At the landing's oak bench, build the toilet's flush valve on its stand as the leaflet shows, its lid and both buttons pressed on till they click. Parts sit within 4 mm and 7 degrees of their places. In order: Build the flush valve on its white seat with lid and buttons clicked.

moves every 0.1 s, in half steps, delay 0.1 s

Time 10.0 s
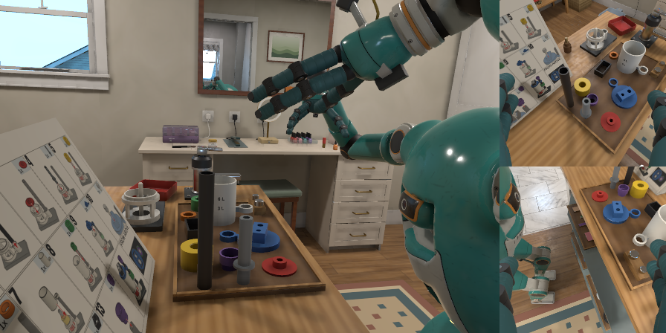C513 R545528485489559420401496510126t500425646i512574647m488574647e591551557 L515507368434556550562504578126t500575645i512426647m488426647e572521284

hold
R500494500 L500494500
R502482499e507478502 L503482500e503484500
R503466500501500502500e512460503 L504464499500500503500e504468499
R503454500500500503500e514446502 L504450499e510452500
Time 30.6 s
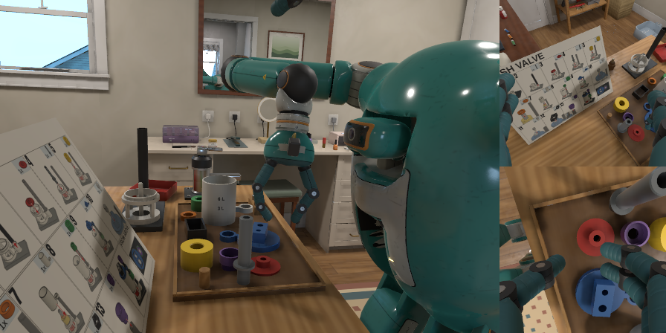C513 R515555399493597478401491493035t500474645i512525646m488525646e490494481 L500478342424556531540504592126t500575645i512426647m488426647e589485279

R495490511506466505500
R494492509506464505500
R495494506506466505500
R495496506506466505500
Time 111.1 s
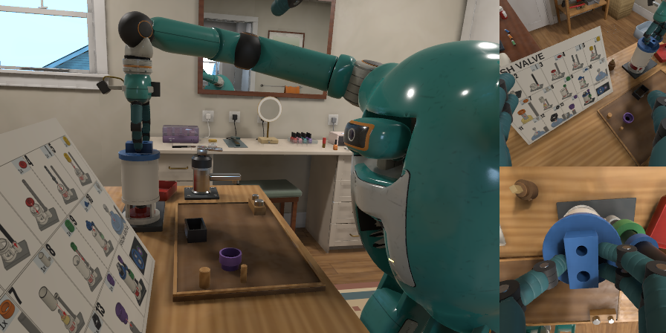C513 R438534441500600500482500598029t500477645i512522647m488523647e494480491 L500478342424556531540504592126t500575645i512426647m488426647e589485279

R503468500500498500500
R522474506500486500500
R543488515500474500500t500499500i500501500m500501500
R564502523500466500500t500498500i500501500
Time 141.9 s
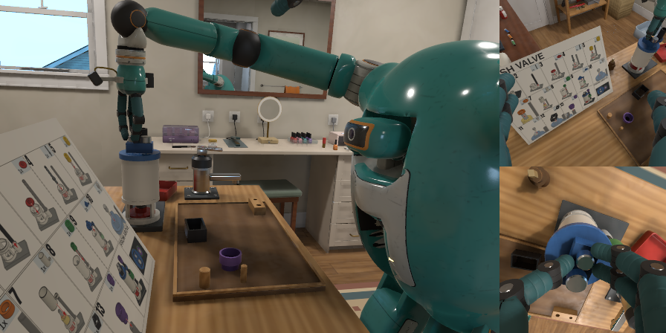C513 R435529440498600504446496584019t500482644i512517646m488518647e493479486 L500478342424556531540504592126t500575645i512426647m488426647e589485279

R500498500t500498501
R500496500
R500496500t500499500
Ri500501500
hold
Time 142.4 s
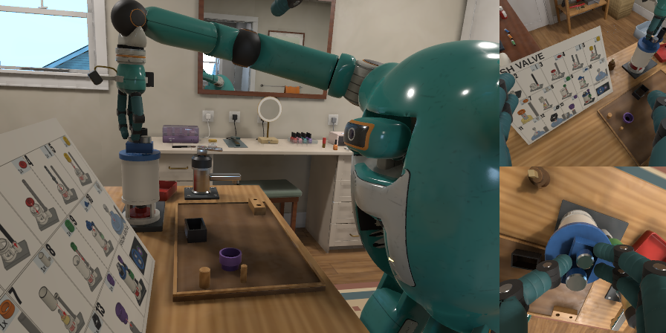C513 R435529440498600504446496584022t500480645i512519646m488519647e493478486 L500478342424556531540504592126t500575645i512426647m488426647e589485279

hold
Rt500504500i500496500m500495500
hold
Rt500504500i500496500m500495500
Rt500504500i500496500m500495500
Rt500504500i500496500m500495500
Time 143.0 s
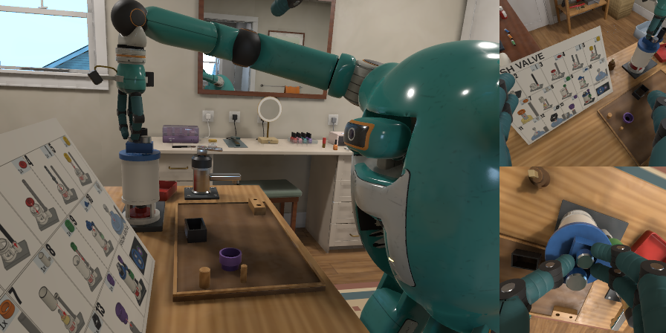C513 R435529440498600504446496584014t500484645i512515646m488514647e493478486 L500478342424556531540504592126t500575645i512426647m488426647e589485279

Rt500504500i500496500m500499500
Rt500499500i500495500
R500500500t500505498i500497499m500494498
Rt500514494i500491496m500487495
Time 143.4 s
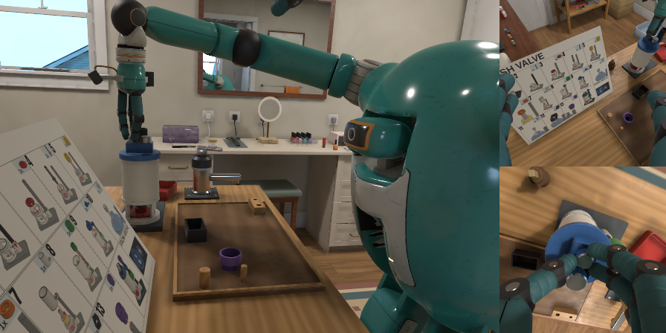C513 R435529440498600504446496584011t500485646i512512647m488513647e493478486 L500478342424556531540504592126t500575645i512426647m488426647e589485279

Rt500518492i500489495m500485494
R500502500i500489495
R500508500i500488495m500486494
R500512500
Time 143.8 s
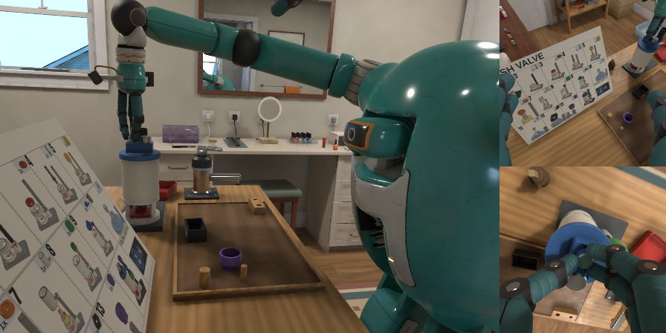C513 R435529440498600504446496584007t500488645i512511646m488511647e493479486 L500478342424556531540504592126t500575645i512426647m488426647e589485279

R500516500t500517492i500487495m500485494
R500518500t500519491i500486494m500483493
Rt500521489i500484493m500481492
R498512501t500522488i500483492m500480491
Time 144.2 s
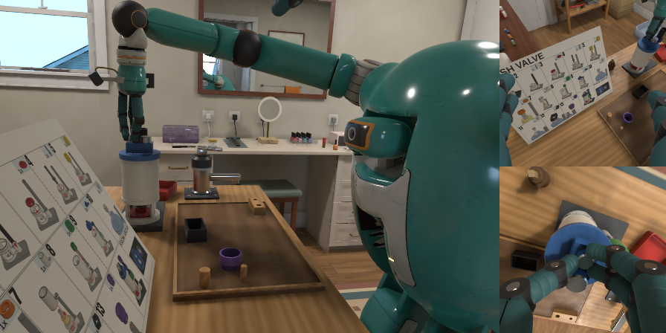C513 R436530440498600504446496584006t500488645i512511646m488511646e493479486 L500478342424556531540504592126t500575645i512426647m488426647e589485279

R498504501
R498498501
R500492500
R501488502
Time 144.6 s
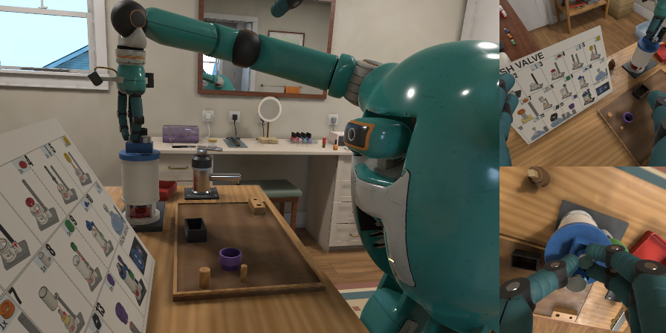C513 R435529440498600504446496584006t500488644i512511646m488511647e493479486 L500478342424557531540504592126t500575645i512426647m488426647e589485279

Rt500517492i500487494m500485493
Rt500515493i500489495m500486494
hold
R499500498t500518491i500487494m500484493
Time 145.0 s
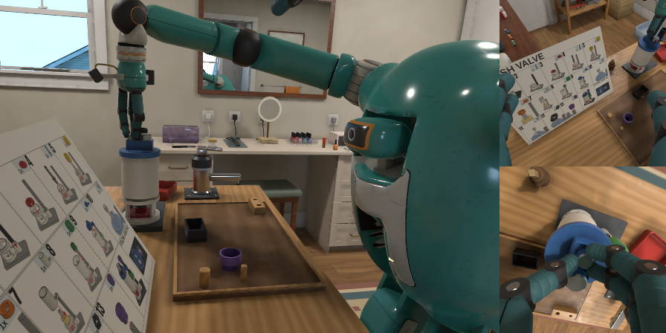C513 R436528440498600504446496584007t500488645i512511646m488511647e493478486 L500478342424556531540504592126t500575645i512426647m488426647e589485279

R499502498t500521489i500484493m500481492
R500508500t500522488i500483492m500480491
R500510500
hold
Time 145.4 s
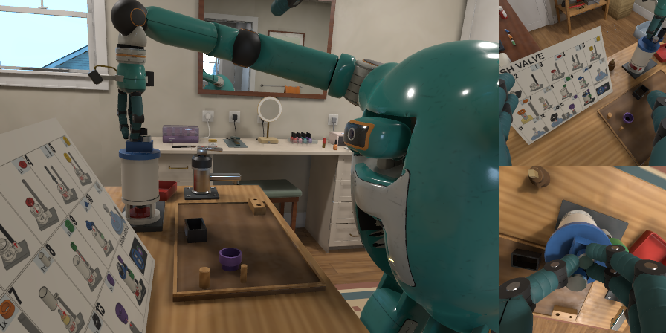C513 R435529440498600504446496584006t500488645i512511646m488511647e493479486 L500478342424556531540504592126t500575645i512426647m488426647e589485279

hold
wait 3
R501502502
hold
hold
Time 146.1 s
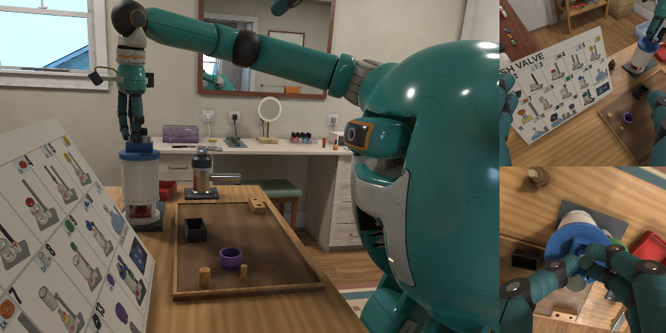C513 R436529440498600504446496584006t500488645i512511646m488511647e493479486 L500478342424556531540504592126t500575645i512426647m488426647e589485279

R500502500
hold
Rt500511495i500491497m500490496
Rt500499500i500499500m500499500
Rt500499500i500501500m500501500
Rt500498500i500503500m500503500
Rt500497500i500504500m500504500
Rt500492500i500508500m500510500
Rt500484500i500518500m500519499
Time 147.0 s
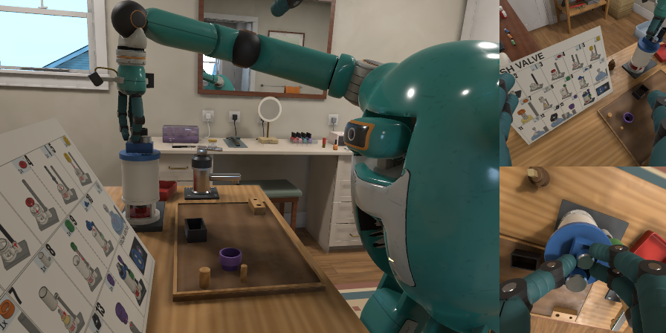C513 R436530440498600504446496584017t500482645i512516646m488516647e493479486 L500478342424556531540504592126t500575645i512426647m488426647e589485279

Rt500478500i500523500m500523499
Rt500474500i500526500m500525500
Rt500482500
Rm500510500
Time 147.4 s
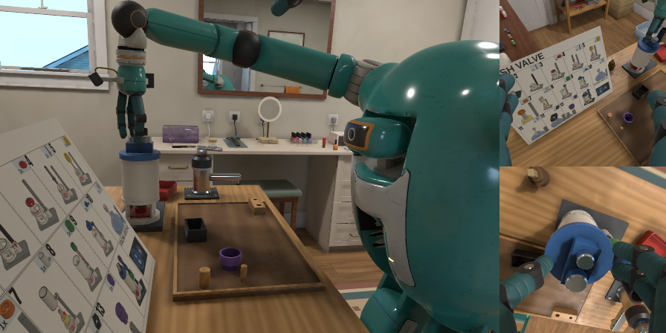C513 R436530440498600504446496584071t500455645i512543647m488543647e493479486 L500478342424556531540504592126t500575645i512426647m488426647e589485279

hold
hold
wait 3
R503488500
R503470500
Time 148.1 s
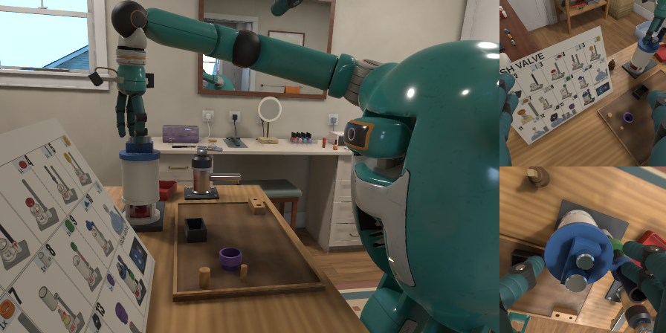C513 R436529440498600504446496584078t500452645i512547646m488547647e493479486 L500478342424556531540504592126t500575645i512426647m488426647e589485279

R521456492498506501500e508470504
R554456475497514500500e511466519
R580468467497518500500e512472531
R593492461496520498500e510486530
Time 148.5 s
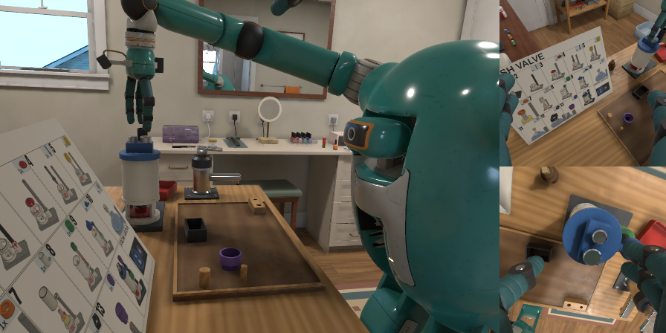C513 R446521436498600503453497588078t500452645i512547646m488547647e495473490 L500479342424557531540503592126t500575645i512426647m488426647e589485279

R595508460496520498500e510490527
R590530461496518498500
R583556464498516497500
R564570473498514497500
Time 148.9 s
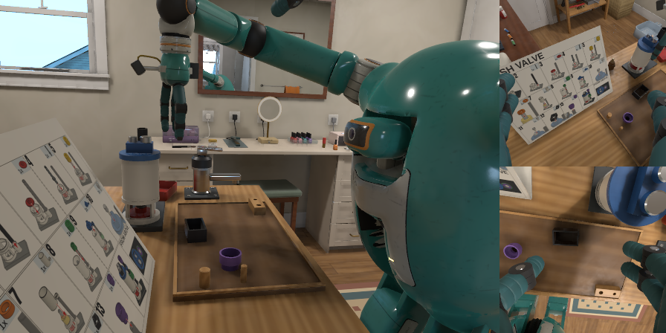C513 R465526427499600501465499594078t500452645i512547646m488547647e497473494 L500478342424556531540504592126t500575645i512426647m488426647e589485279

R546590481498512497500
R531600488497510500500
R518604491497506500500e490542500
R509602496499504498500e489542495
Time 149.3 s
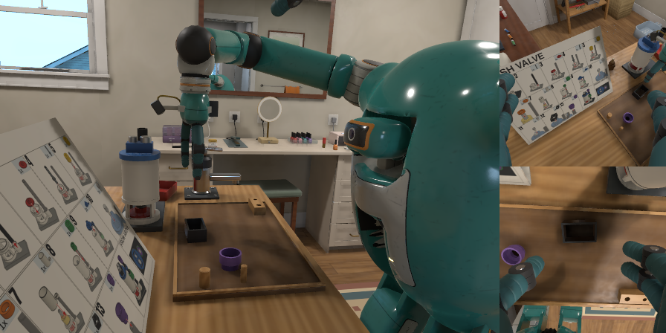C513 R472547424499600500472500596078t500452645i512547646m488547647e495481495 L500478342424556531540504592126t500575645i512426647m488426647e589485279

R505588496e491540494
R502566499
R500536500
R501518502
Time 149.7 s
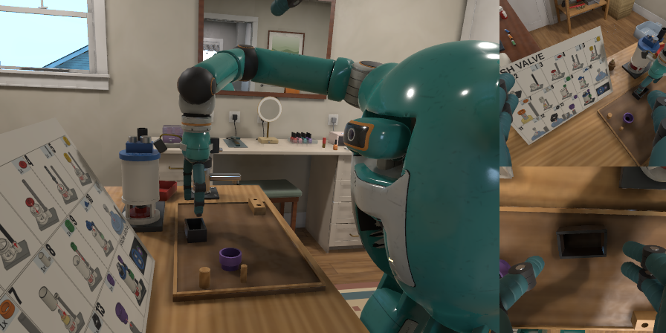C513 R473562423500600500474500596078t500452645i512547646m488547647e493488494 L500478342424556531540504592126t500575645i512426647m488426647e589485279

hold
hold
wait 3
R499498498
hold
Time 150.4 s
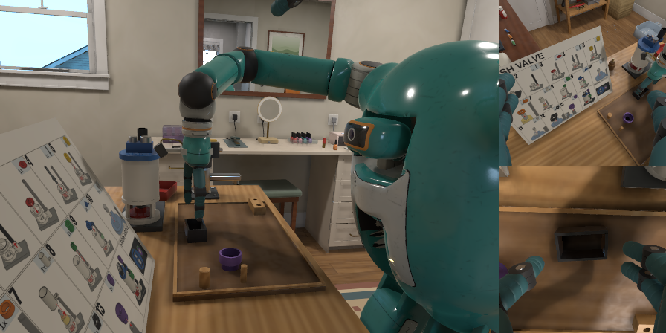C513 R473562423500600500473500596078t500452645i512547646m488547647e493488494 L500478342424556531540504592126t500575645i512426647m488426647e589485279

R500498500
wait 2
R500518500
R500536500
R500546500
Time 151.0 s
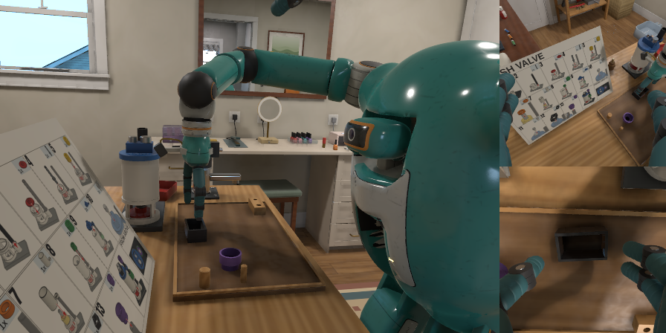C513 R473564423500600500473500596078t500452645i512547646m488547647e493490493 L500478342424556531540504592126t500575645i512426647m488426647e589485279

R499544498
R500534500
R500522500
R500512500
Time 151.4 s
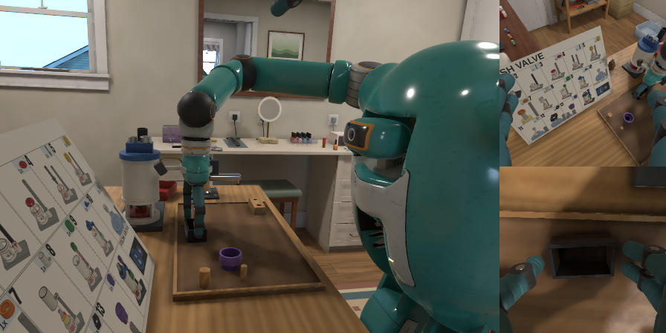C513 R473573423500600500474500596078t500452645i512547646m488547647e492495493 L500478342424556531540504592126t500575645i512426647m488426647e589485279

R500504500
hold
hold
Rt500506500i500495500m500495500
hold
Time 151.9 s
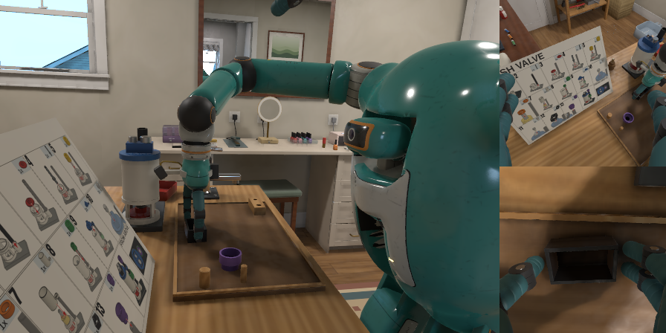C513 R473574423500600500474500596076t500453645i512546646m488546647e492495493 L500478342424556531540504592126t500575645i512426647m488426647e589485279

Ri500495500m500495500
Rt500505500i500495500m500495500
Rt500505500i500495500m500495500
Rt500505500i500495500m500495500
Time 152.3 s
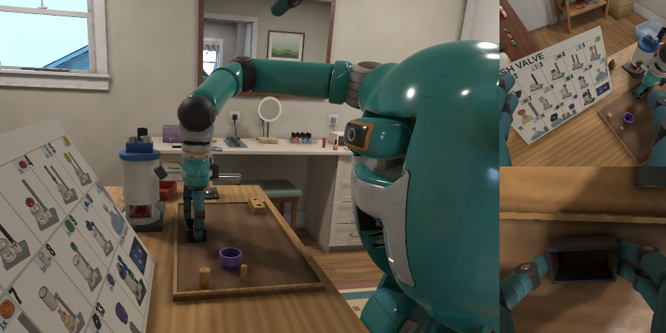C513 R473574423500600500474500596064t500460645i512540646m488540647e492495493 L500478342424556531540504592126t500575645i512426647m488426647e589485279

Rt500501500i500499500m500499500
Rt500507499i500495499m500495499
Rt500515498i500489499m500490499
Rt500519496i500486498m500486498
R500488500
R500470500t500519496i500485498m500485498
R500444500
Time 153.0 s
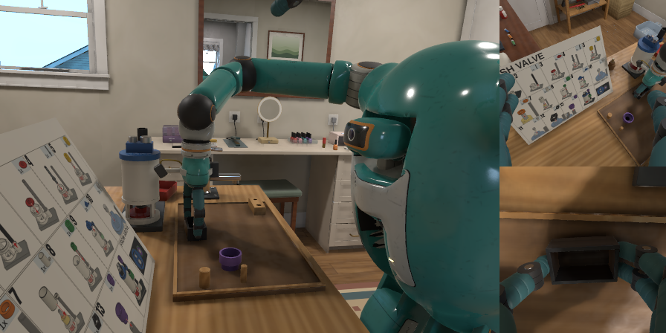C513 R473569423500600500474500596060t500462645i512539646m488539646e492493493 L500478342424556531540504592126t500575645i512426647m488426647e589485279

R500422500500498500500e508452507
R496404501500494500500
R494394502500488500500
R492394506502482499500
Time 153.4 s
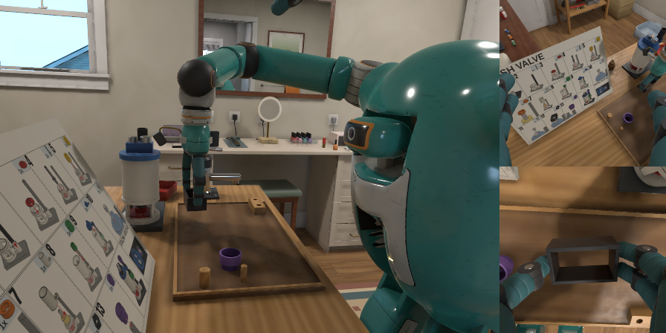C513 R472548424500600499467500594060t500462645i512539646m488539646e494483495 L500478342424556531540504592126t500575645i512426647m488426647e589485279

R486394508502476499500
R482400509500470500500
R477412512500466500500
R471428514500464500500
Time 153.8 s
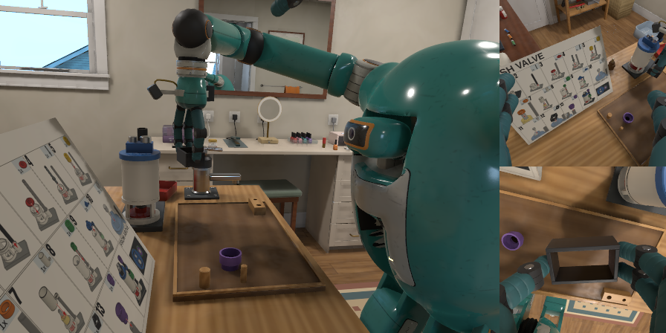C513 R469530426500600499449500586060t500462645i512539646m488539646e496475496 L500478342424556531540504592126t500575645i512426647m488426647e589485279

R467446516500462500500e505480496
R466462518502462499500e503488498
R464470519502462499500e501492494
R465478516500462500500
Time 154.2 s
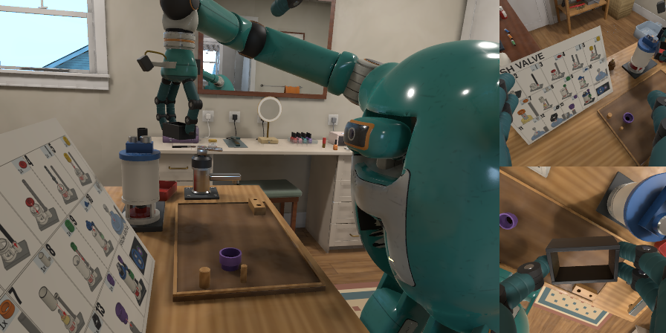C513 R461520430501600499427501568060t500462645i512539646m488539646e497472495 L500478342424556531540504592126t500575645i512426647m488426647e589485279

R465482516500462500500
R464488519500462500500
R461490518500460500500
R463494517500462500500
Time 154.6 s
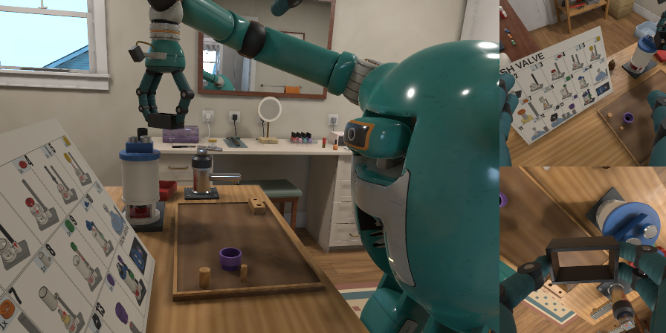C513 R453517434501600499409501541060t500462645i512539646m488539646e496473493 L500478342424556531540504592126t500575645i512426647m488426647e589485279

R464496519500462500500
R466498518501462502500
R467500516501462502500
R467500516500462500500
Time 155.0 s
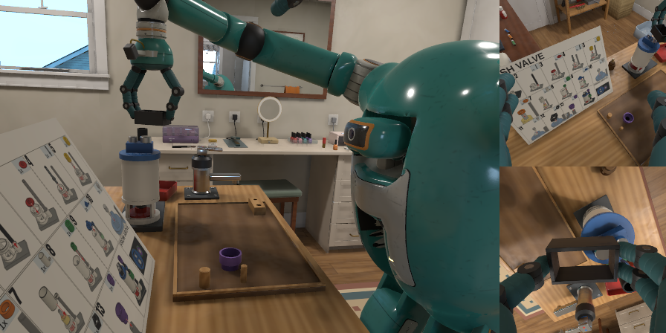C513 R446516437501600499402501518060t500462645i512539646m488539646e495474491 L500478342424556531540504592126t500575645i512426647m488426647e589485279

R469502515498462501500
R472504513498462501500
R477508512501462502500
R484512509501470502500
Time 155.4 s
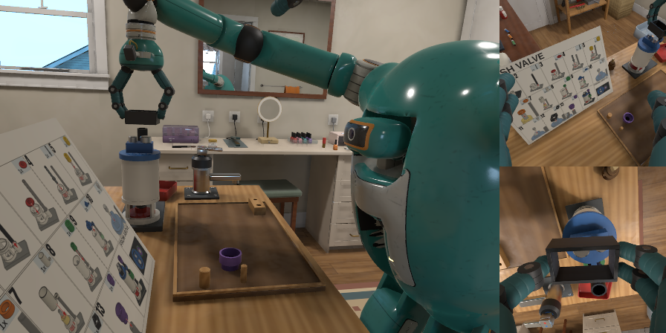C513 R440517441501600499401501489060t500462645i512539646m488539646e494476489 L500478342424556531540504592126t500575645i512426647m488426647e589485279

R491516504500482500500
R494514502500492500500
R498508501
hold
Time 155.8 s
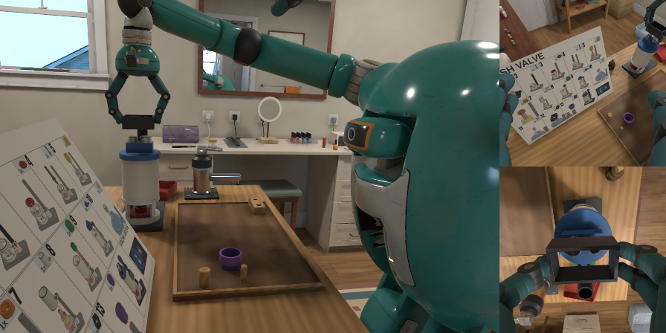C513 R439520441501600499402500481060t500462645i512539646m488539646e494478489 L500478342424556531540504592126t500575645i512426647m488426647e589485279

R500500500500500500500
hold
hold
R502506499502500503500e502492503
R505514496508500507500
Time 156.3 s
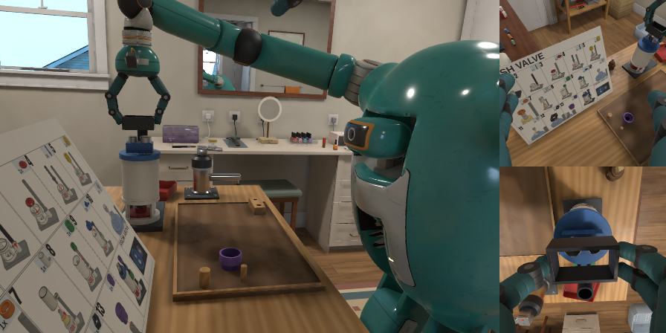C513 R439521441500600500402500481060t500462645i512539646m488539646e494477490 L500478342424556531540504592126t500575645i512426647m488426647e589485279

R506518495511502509500
R506522495513502511500
R505520496510500510500
R503516498506500508500
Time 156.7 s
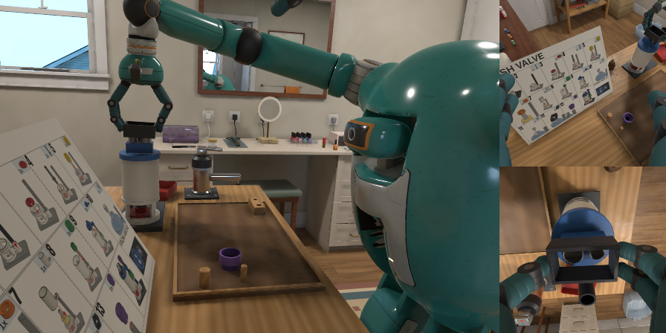C513 R440525440493599508402494481060t500462645i512539646m488539646e494477490 L500478342424556531540504592126t500575645i512426647m488426647e589485279

R502512499
R500510500
R498506501
R496502501
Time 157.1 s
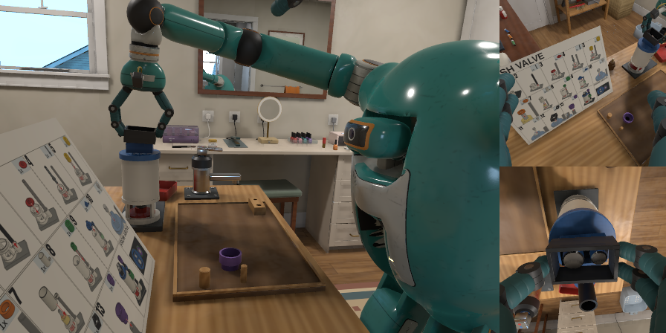C513 R440527440491599509402493481060t500462645i512539646m488539646e494478491 L500478342424556531540504592126t500575645i512426647m488426647e589485279

R494500502
R497500502
R497500502496500495500
R495502504492500493500
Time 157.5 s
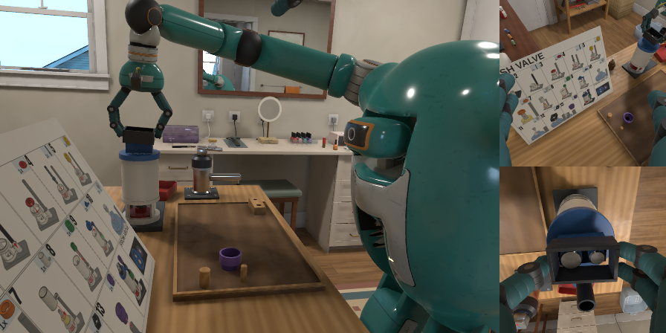C513 R439527441492599508402494481060t500462645i512539646m488539646e494478490 L500478342424556531540504592126t500575645i512426647m488426647e589485279

R496504505489500491500
R496506505489500491500
R500508503491500492500
R500512500492500493500
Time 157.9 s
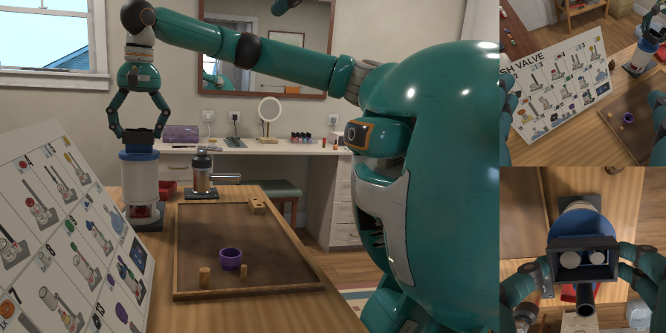C513 R439528441499600500402499481060t500462645i512539646m488539646e494480491 L500478342424556531540504592126t500575645i512426647m488426647e589485279

R502514499
R500518500
R500516500
R500514500
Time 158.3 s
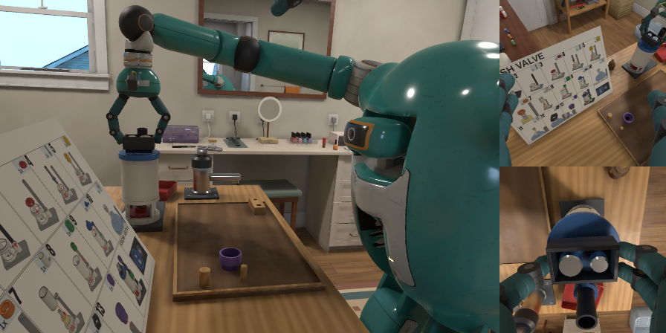C513 R439532441500600498402500481060t500462645i512539646m488539646e494482492 L500478342424556531540504592126t500575645i512426647m488426647e589485279

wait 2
R500500500
hold
Rt500514498i500488499m500488499
Rt500505500i500496500m500496500
Rt500499500i500501500m500501500
Rt500498500i500502500m500502500
R500496500t500497500i500503500m500503500
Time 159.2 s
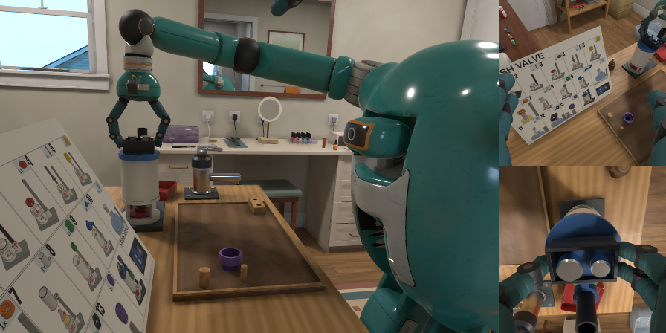C513 R439533441500600498402500481064t500460645i512540646m488540647e494483492 L500478342424556531540504592126t500575645i512426647m488426647e589485279

R500480497i500503500m500503500
R501466492500502500500i500502500m500502500
R504474462497514502500t500498500i500501500m500501500
R511492430494526505500
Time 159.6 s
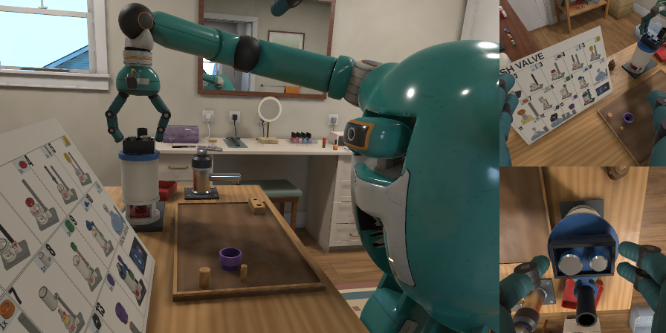C513 R439528438500600497401499486069t500457646i512543646m488543647e493481490 L500478342424556531540504592126t500575645i512426647m488426647e589485279

R521506410492532506500e496496468
R535514405490532507500e497496472
R548522410489532505500e497504480
R556526417488532504500e497508485
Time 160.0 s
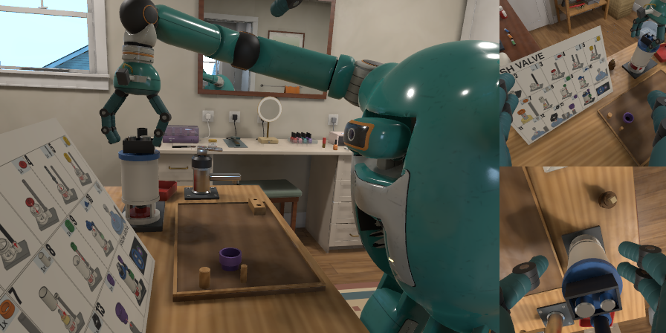C513 R444530421495600493400495506070t500456645i512543646m488543647e492481483 L500478342424556531540504592126t500575645i512426647m488426647e589485279

R563534424490530503500e496510488
R571536431490530503500e497508490
R577532436488530504500
R581534445488530501500
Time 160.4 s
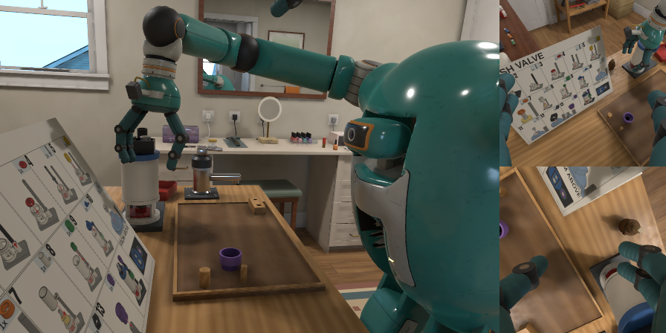C513 R458536404489599487405493530070t500456645i512543646m488543647e492482481 L500478342424556531540504592126t500575645i512426647m488426647e589485279

R586540455488530501500
R589542462488530501500
R592546473487530499500
R591548483487528499500e498514497
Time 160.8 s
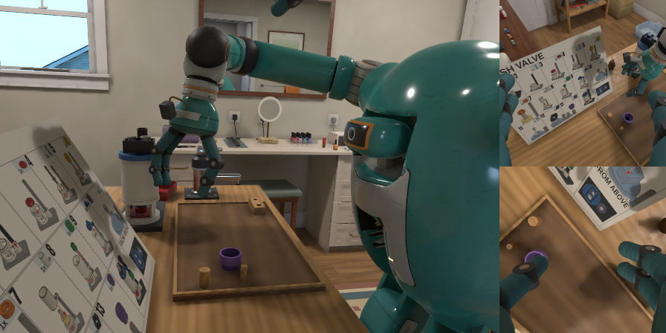C513 R476545394484597482414495550070t500456645i512543646m488543647e491485479 L500478342424556531540504592126t500575645i512426647m488426647e589485279

R582556494487528499500e496520498
R570562501489524498500e496530498
R545560504492516499500e496534498
R520544503
